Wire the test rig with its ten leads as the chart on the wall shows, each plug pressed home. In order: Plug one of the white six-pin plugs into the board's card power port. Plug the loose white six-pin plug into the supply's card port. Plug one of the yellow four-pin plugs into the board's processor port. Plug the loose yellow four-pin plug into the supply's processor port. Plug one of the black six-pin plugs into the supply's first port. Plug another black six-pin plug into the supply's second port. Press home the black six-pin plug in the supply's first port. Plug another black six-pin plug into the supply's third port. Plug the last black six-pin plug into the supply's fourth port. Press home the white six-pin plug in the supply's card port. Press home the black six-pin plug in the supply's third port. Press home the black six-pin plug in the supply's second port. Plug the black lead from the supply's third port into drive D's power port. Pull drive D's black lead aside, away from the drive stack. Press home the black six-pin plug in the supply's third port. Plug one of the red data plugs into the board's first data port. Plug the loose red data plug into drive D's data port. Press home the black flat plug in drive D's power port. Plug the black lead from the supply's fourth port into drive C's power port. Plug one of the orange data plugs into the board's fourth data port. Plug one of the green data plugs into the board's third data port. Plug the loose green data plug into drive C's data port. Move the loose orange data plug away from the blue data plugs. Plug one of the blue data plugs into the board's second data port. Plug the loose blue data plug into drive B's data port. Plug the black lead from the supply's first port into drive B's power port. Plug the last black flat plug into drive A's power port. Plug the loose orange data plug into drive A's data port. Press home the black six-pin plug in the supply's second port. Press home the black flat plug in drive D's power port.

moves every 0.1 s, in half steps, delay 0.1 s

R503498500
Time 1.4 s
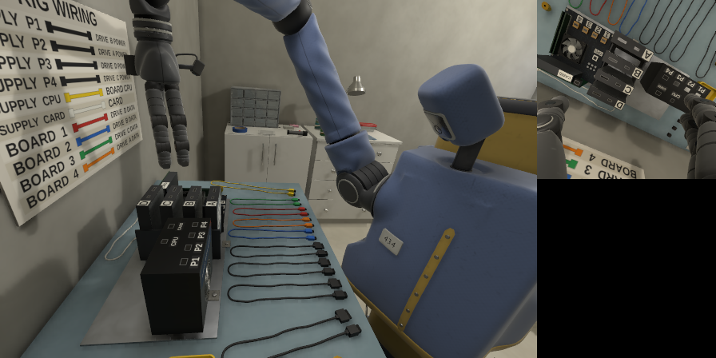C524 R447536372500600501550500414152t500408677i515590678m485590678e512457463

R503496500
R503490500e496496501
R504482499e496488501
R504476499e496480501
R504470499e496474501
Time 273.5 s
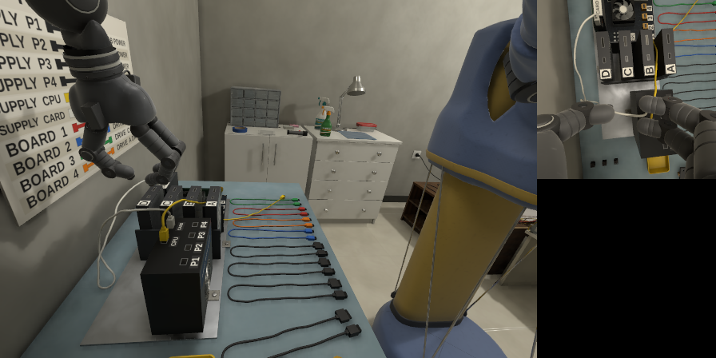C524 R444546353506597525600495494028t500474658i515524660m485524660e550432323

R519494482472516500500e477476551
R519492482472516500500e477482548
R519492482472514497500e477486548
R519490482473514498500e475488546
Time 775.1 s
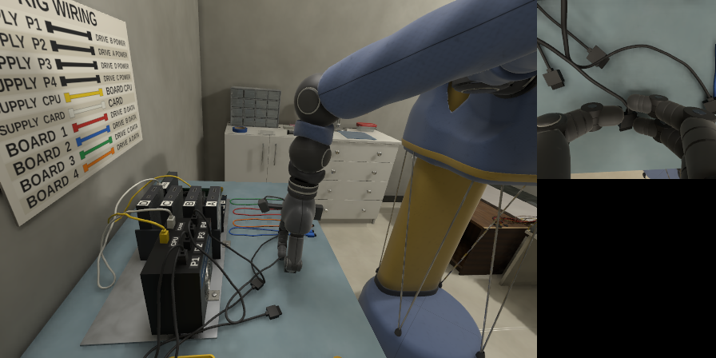C524 R515598363495600500503500600007t500485655i515510662m485520661e601457316

R500450508502506528500i500493495m500494497
R503438509504508535500t500503500
R501436510505508537500
R497440511507508538500e611520473
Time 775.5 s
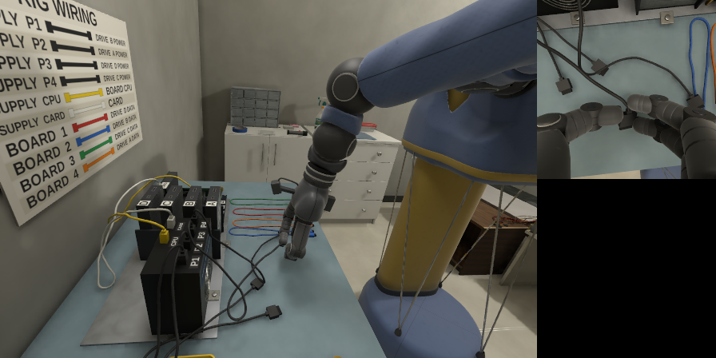C524 R515588364475597503508499600008t500484656i515510662m485520661e616456311

R493442513507508538500e606534477
R491446514508508537500e608546479
R487448515508510537500t500503499e606564480
R483450517509510538500e598574486
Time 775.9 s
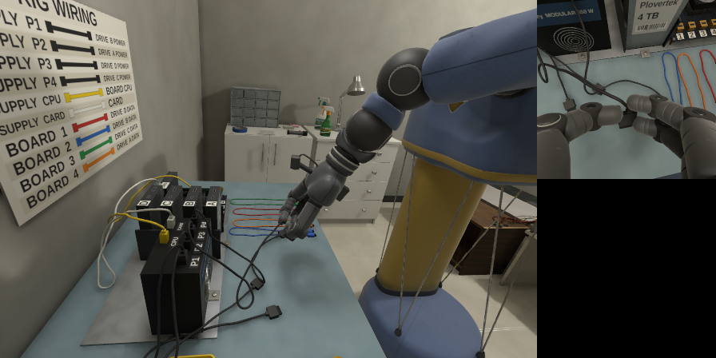C524 R512577367451587509514498599008t500484657i515509662m485520661e639461306

R477452520509508538500e585584490
R473456521511508537500
R469460522511508537500
R463464522512508538500
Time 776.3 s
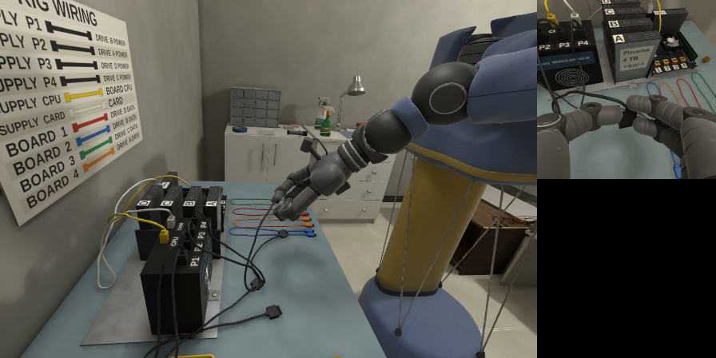C524 R506566371431570518521496598008t500483657i515509662m485519661e656475304

R462468521512510538500
R457472516512510538500
R455476514514508537500e524622516
R452484511514508537500e511620520
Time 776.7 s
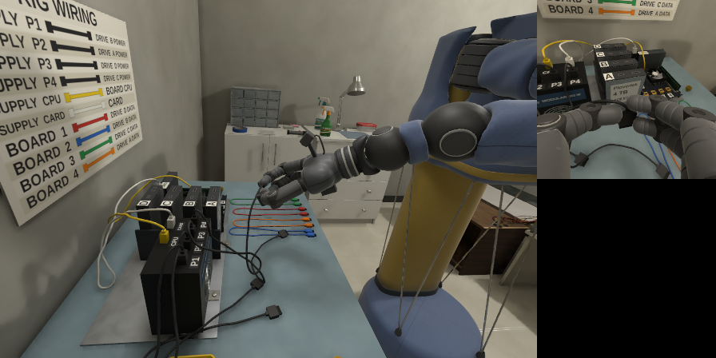C524 R497560374417548528529494596008t500483657i515509661m485519661e666498305

R448488509514508537500
R445494506515508536500
R441498505515508536500
R438500513515508533500
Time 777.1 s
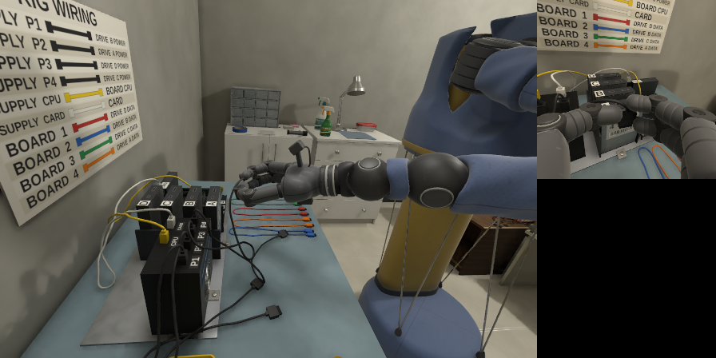C524 R485557376410523537536492593008t500483657i515509661m485519661e666521309

R437502525514506528500e449600533
R446506536508504520500e445574526
R457508545504500510500e449552519
R465506548
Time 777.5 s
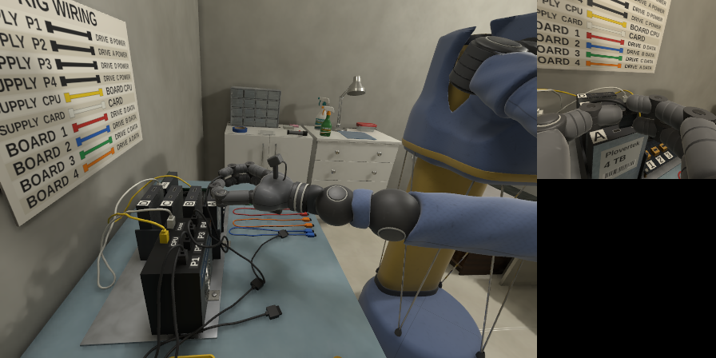C524 R472558381409505542542492591008t500483657i515509661m485519661e657541315

R471506545i500495497m500495498
R483502528t500501500i500496498m500496498
R496500513
hold
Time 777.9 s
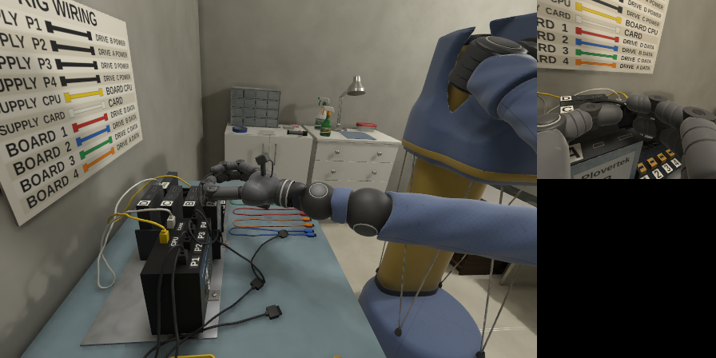C524 R467560388409504541541491591009t500483657i515509661m485519661e649547318

Rt500502500
R501496501
Ri500497498
hold
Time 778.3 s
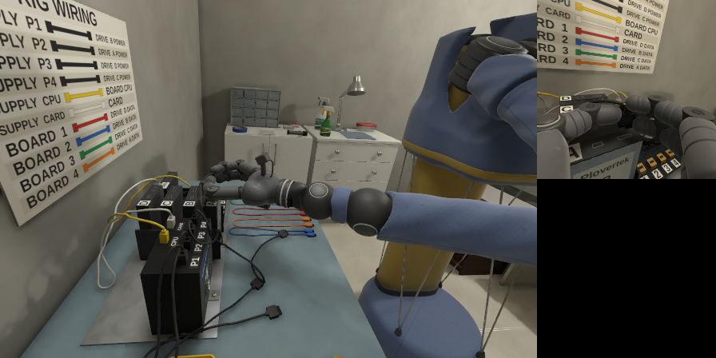C524 R467560388409504541541491591009t500482658i515508661m485519661e649547318

Rm500497498
hold
hold
Rm500497499
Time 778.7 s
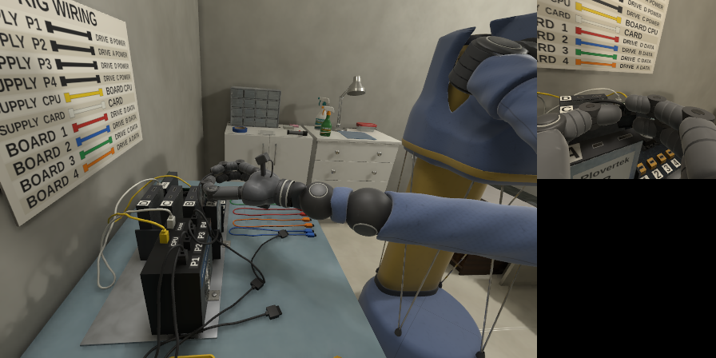C524 R467560388409504541541491591009t500482658i515507661m485519661e649547318

hold
hold
hold
hold
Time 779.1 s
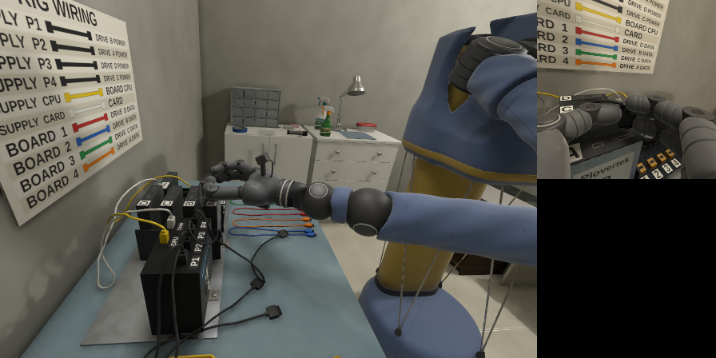C524 R467560388409504541541491591008t500482658i515507661m485519661e649547318

hold
hold
hold
hold
hold
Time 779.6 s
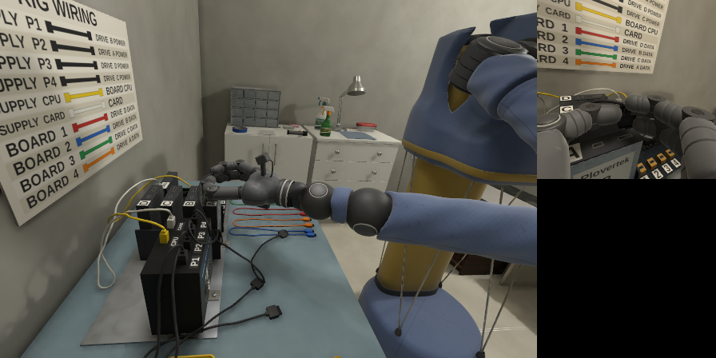C524 R467560388409504541541491591008t500482658i515507660m485519661e649547318

hold
hold
hold
hold
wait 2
